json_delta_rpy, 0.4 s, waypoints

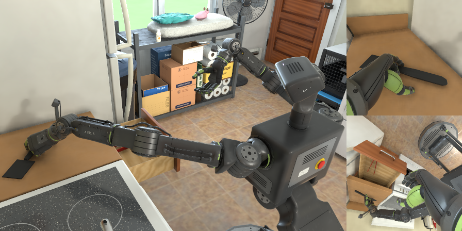R 455 122 357, 4 98 -18, -18 -17 -97, 45, tips 15 17 124, 21 77 125, 4 77 125, -12 78 122, -27 80 109. L 564 770 197, 60 -4 -80, -6 -100 0, 50, tips 18 -2 125, 16 -91 125, 6 -44 75, -10 -40 66, -21 -39 59. Camera -461 793 908, 72 -44 -54, -51 -86 1

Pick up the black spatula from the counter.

{"right": {"position": {"x": -0.3, "y": 0.7, "z": 0.1}, "rotation": {"roll": 0.1, "pitch": -0.7, "yaw": -0.2}, "thumb": {"thumb_x": 0.0, "thumb_y": -0.3, "thumb_z": 0.0}, "index": {"index_x": 0.0, "index_y": 0.5, "index_z": 0.4}, "middle": {"middle_x": 0.0, "middle_y": -0.2, "middle_z": -0.3}, "ring": {"ring_x": 0.0, "ring_y": -0.2, "ring_z": 0.0}, "little": {"little_x": 0.1, "little_y": -0.2, "little_z": 0.0}}, "left": {"position": {"x": -14.2, "y": -7.8, "z": -4.0}, "rotation": {"roll": -0.3, "pitch": 3.3, "yaw": -4.7}, "grip": 0.32, "thumb": {"thumb_x": -1.9, "thumb_y": -15.8, "thumb_z": 0.0}, "index": {"index_x": -0.3, "index_y": 15.9, "index_z": 0.0}, "middle": {"middle_x": 0.0, "middle_y": 0.0, "middle_z": -3.0}, "ring": {"ring_x": 0.0, "ring_y": 0.0, "ring_z": -2.0}, "little": {"little_x": 0.0, "little_y": 0.0, "little_z": -2.0}}}
